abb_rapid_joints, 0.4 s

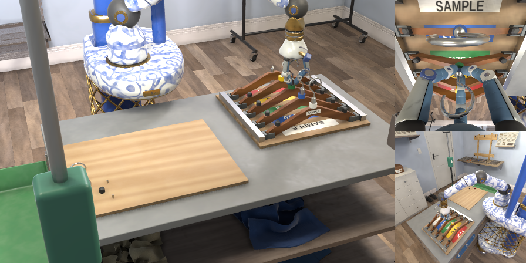R joints -66 51 -16 71 15 60 168, 382 484 122, 1 1 -100, -50 -87 -1, 10, tips 0 -14 146, 8 6 146, -12 9 146. Torso joints 479. Base. Camera 1873 -360 921, -82 28 -51, 33 94 -2
MoveAbsJ [-65.6,51.2,-16.3,70.5,14.7,59.6,167.7], vmax, fine, tool0;
g_MoveTo 9.6;
Set_thumb [0.0,-14.0,146.0];
Set_index [7.6,6.0,145.7];
Set_middle [-12.0,8.7,146.3];
Set_torso [478.9];
Set_base [0.0,0.0,0.0];

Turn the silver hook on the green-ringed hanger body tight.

MoveAbsJ [-65.7,51.3,-16.4,70.3,14.7,59.7,168.0], vmax, fine, tool0;
g_MoveTo 12.2;
Set_thumb [0.0,-15.0,146.0];
Set_index [9.2,7.1,145.8];
Set_middle [-13.7,9.5,146.2];
Set_base [-0.1,0.1,0.0];
